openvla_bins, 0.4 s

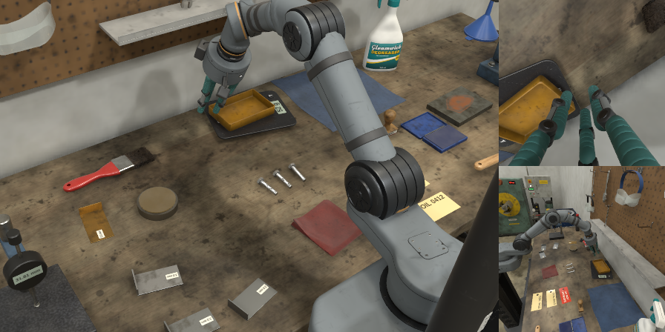R -101 -153 1419, -30 50 81, -73 43 -54, 30. Base. Camera 917, 5 -75 -66

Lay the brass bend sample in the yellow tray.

88 158 89 130 85 90 59 128 128 128
